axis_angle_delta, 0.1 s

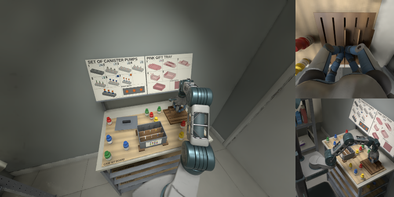R 603 -273 78, 0 0 -100, 72 -70 0, 5, tips 0 -12 157, 12 0 157, 0 12 157, -13 0 157. Base. Camera 25 143 704, 78 -18 -60, -22 -97 0

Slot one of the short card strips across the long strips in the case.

position: 0.0 0.0 0.0; gripper: 0.0; thumb: 0.0 1.5 -0.9; index: -2.3 0.0 -1.4; middle: 0.0 -2.1 -1.4; ring: 2.1 0.0 -1.3
base: 0.0 0.0 0.0
